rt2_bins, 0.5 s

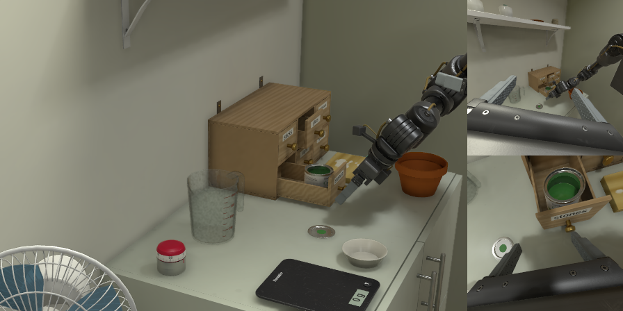R 393 -436 64, 39 -43 -82, -75 -66 -1, 98. L 449 35 476, 0 -100 -7, -98 1 -22, 110. Camera 1293 1054 845, -34 -86 -37, -93 37 1

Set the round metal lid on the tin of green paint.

0 192 173 124 126 131 127 27 128 128 128 128 128 128 0
